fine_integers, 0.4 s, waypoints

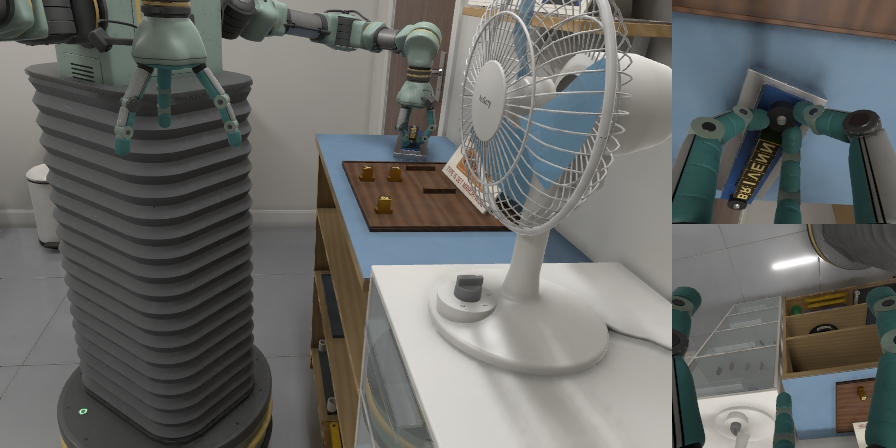R 384 -239 199, 0 0 -100, 0 100 0, 142, tips 0 -82 147, 71 41 147, -71 41 147. L 395 499 46, -1 0 -100, -22 -97 1, 20, tips 0 17 146, 11 -17 145, -16 0 144. Base. Camera 950 -710 391, -49 77 -41, 83 55 5
38363,-23949,19911,-2,-31398,13,14210,0,-8182,14668,7070,4081,14674,-7069,4079,14674,39523,49899,4606,31161,-3526,-92,1956,0,1738,14557,1088,-1697,14481,-1580,-11,14412,0,0,0

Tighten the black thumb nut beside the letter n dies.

38388,-23951,19899,0,-31391,0,14210,0,-8180,14669,7067,4080,14675,-7068,4079,14675,39750,49890,4910,31070,4651,-18,2429,0,2076,14553,1338,-1889,14470,-1864,-145,14435,10,-10,-3
